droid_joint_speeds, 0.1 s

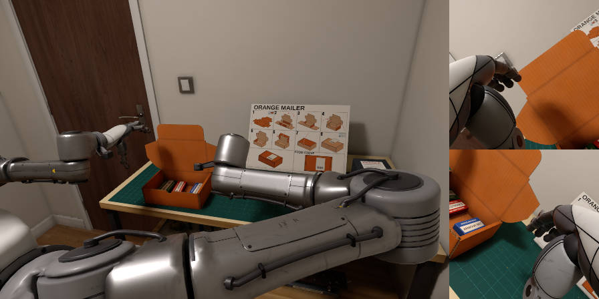R joints 66 78 -72 132 36 -50 71, 625 -210 997, 25 9 -96, 90 35 27, 104, tips 8 -21 127, 25 123 128, 7 124 129, -11 123 125. L joints 62 55 -62 133 7 -82 83, 649 114 1073, 59 -8 -80, -79 10 -60, 104, tips 7 21 127, 25 -123 128, 7 -124 129, -11 -124 125. Torso joints 660. Base. Camera -43 -444 1419, 86 30 -41, 29 -95 -7

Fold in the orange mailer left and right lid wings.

[-0.25, -0.09, 0.05, 0.00, -0.54, -0.04, 0.27, 0.00, 0.001, -0.026, -0.027, 0.000, 0.039, -0.031, 0.000, 0.036, -0.033, 0.000, 0.030, -0.025, 0.17, -0.25, -0.15, -0.38, -0.16, 0.10, 0.03, 0.00, 0.001, 0.027, -0.031, 0.000, -0.035, -0.032, 0.000, -0.034, -0.032, 0.000, -0.028, -0.028, -0.001, 0.000, 0.000, 0.00]
